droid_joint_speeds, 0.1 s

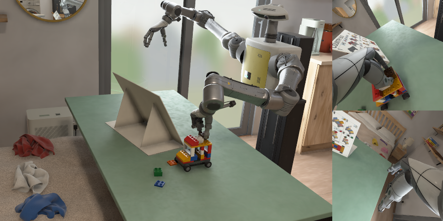R joints 62 105 -44 103 -82 69 -159, 510 -442 329, 0 0 -100, 100 0 0, 104, tips 9 -10 133, 25 112 135, 6 113 135, -11 113 131. L joints 56 60 -31 66 110 -101 -67, 629 424 128, -13 -3 -99, -3 100 -3, 14, tips 15 -31 134, 16 -73 135, 7 -48 67, -11 -46 60. Torso joints 639. Base. Camera 1351 1678 749, -38 -86 -34, -92 38 6

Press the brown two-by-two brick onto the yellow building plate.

[0.00, 0.00, 0.00, 0.00, 0.00, 0.00, 0.00, 0.00, 0.000, 0.000, 0.000, 0.000, 0.000, 0.000, 0.000, 0.000, 0.000, 0.000, 0.000, 0.000, 0.02, -0.01, -0.03, 0.00, -0.04, 0.00, 0.02, 1.00, 0.000, 0.000, 0.000, 0.000, 0.000, 0.000, 0.000, 0.000, 0.000, 0.000, 0.000, 0.000, 0.000, 0.000, 0.000, 0.00]
